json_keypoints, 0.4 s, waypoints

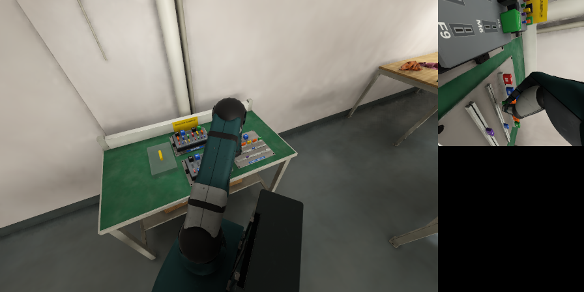R 110 -605 849, -44 -46 -77, 73 -68 0, 0, tips 15 40 124, 16 55 125, 6 44 67. Base. Head -68 46. Camera -30 98 1618, 26 -64 -72, -93 -38 0
{"arm": {"points": [162.4, -549.3, 940.9, 102.4, -598.2, 848.7, 117.0, -611.9, 848.6], "thumb": [15.3, 39.6, 124.2], "index": [16.5, 55.4, 124.9], "middle": [6.2, 44.0, 66.9]}, "base": [0.0, 0.0, 0.000], "head": [-1.184, 0.804]}

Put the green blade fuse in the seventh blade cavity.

{"arm": {"points": [163.0, -588.6, 999.3, 102.7, -637.2, 907.2, 117.2, -651.0, 907.2], "thumb": [16.1, 47.0, 121.9], "index": [17.4, 48.5, 122.7], "middle": [6.2, 44.0, 63.6]}, "base": [-0.2, 0.0, 0.000], "head": [-1.182, 0.804]}
